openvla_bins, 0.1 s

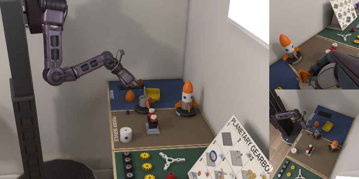R 9 -36 1693, 51 40 76, 52 56 -64, 0, tips 13 33 104, 20 45 106, 6 46 105, -8 36 47, -18 35 43. Base. Camera 873, 1 -90 -44

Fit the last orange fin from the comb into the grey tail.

129 128 127 129 129 129 0 128 128 128 128 128 128 128 128 128 128 128 128 128 128 128 128 128 128
